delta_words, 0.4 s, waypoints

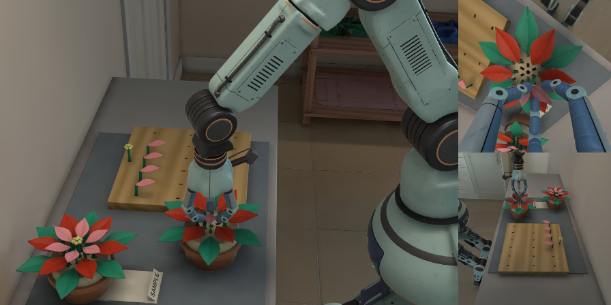R -20 825 936, 0 99 14, -1 14 -99, 21, tips 0 -13 146, 18 11 146, -18 11 146. Base. Camera 976, 1 59 81, 100 -2 0

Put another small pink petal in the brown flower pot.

R down 2 away 2 tipnear 5 ccw 1 close 15t500500500i496500499m504500499 B500500500
